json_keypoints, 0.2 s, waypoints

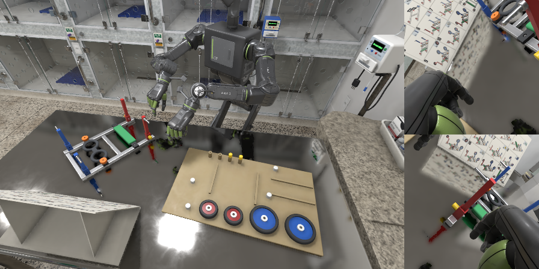R 571 -32 91, 16 3 -99, 96 22 16, 31, tips 14 15 124, 15 79 125, 6 44 74, -10 40 66, -21 39 60. L 640 180 95, 7 5 -100, -99 11 -7, 32, tips 15 -14 124, 15 -79 125, 7 -43 74, -10 -40 66, -22 -39 60. Base. Camera 1054 685 725, -54 -48 -69, -67 75 1
{"right": {"points": [551.3, -35.8, 209.8, 546.0, -37.9, 87.2, 595.5, -26.7, 95.6], "thumb": [14.4, 14.8, 124.0], "index": [14.7, 79.0, 125.2], "middle": [6.5, 43.5, 74.3], "ring": [-9.9, 40.0, 65.9], "little": [-21.4, 39.4, 59.7]}, "left": {"points": [631.2, 173.5, 214.7, 614.4, 182.8, 93.5, 665.8, 177.2, 97.0], "thumb": [14.8, -14.3, 124.1], "index": [14.9, -79.0, 125.2], "middle": [6.6, -43.2, 74.2], "ring": [-9.9, -40.0, 65.7], "little": [-21.6, -39.3, 59.7]}, "base": [0.0, 0.0, 0.000]}

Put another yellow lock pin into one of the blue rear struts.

{"right": {"points": [551.4, -25.5, 210.1, 545.8, -28.9, 87.4, 596.1, -17.4, 95.9], "thumb": [14.5, 14.9, 124.1], "index": [14.7, 78.9, 125.3], "middle": [6.4, 43.5, 74.3], "ring": [-9.9, 40.0, 65.7], "little": [-21.3, 39.5, 59.3]}, "left": {"points": [632.3, 184.3, 212.2, 614.9, 192.5, 90.9, 667.1, 186.9, 94.4], "thumb": [14.5, -15.1, 124.0], "index": [14.8, -78.9, 125.3], "middle": [6.5, -43.8, 73.6], "ring": [-9.9, -40.0, 64.9], "little": [-21.3, -38.9, 59.5]}, "base": [1.2, 91.2, 0.191]}
